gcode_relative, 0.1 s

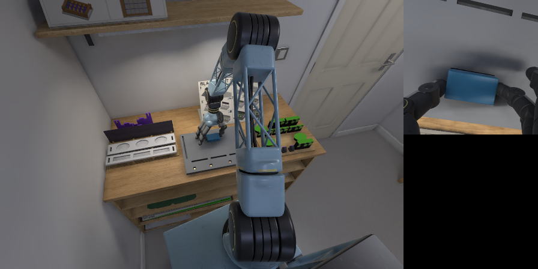R 645 -167 911, -19 5 -98, 5 100 4, 73, tips 0 -48 175, 30 95 176, 0 48 177, -30 95 176. Base. Camera 11 174 1779, 59 -25 -77, -38 -92 0

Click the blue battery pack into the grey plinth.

G91 G1 X0.1 Y0.0 Z-2.6 A0.0 B0.0 C0.0 S58.6
